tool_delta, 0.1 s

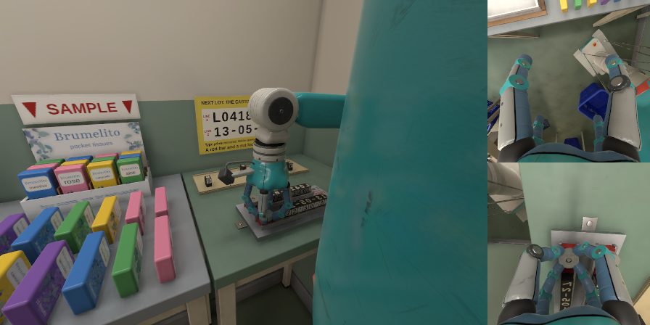R 47 245 321, 0 100 0, 30 0 95, 22, tips 0 -18 121, 18 0 122, 0 18 121, -18 0 122. L -351 -61 -95, 0 100 0, 50 0 86, 126, tips 0 73 123, 73 0 123, 0 -73 123, -73 0 123. Base. Head -60 22. Camera 284, 0 37 93, 100 0 0

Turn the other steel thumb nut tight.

R501500498500500499485t500505497i491500496m500491496r508500496 L500500500500500500500 B500500500
